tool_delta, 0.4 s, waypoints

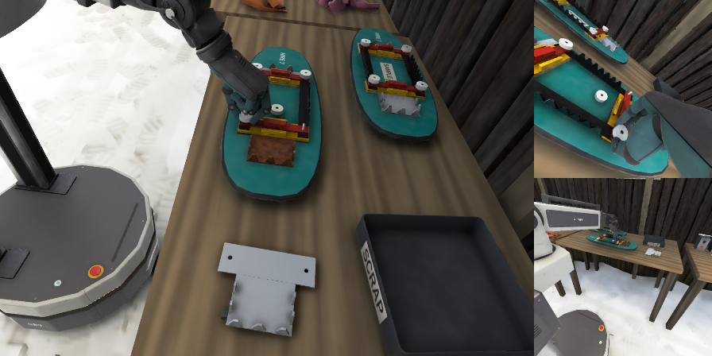R 1 419 558, -1 100 0, 98 1 -20, 19, tips 15 31 121, 24 64 123, 5 65 123, -8 28 65, -17 31 56. Base. Camera 1338, 8 73 68, 99 -10 0

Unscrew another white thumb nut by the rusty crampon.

R499499500499500401485t500512496i499493499m500492497r500500499l500500501 B500500500
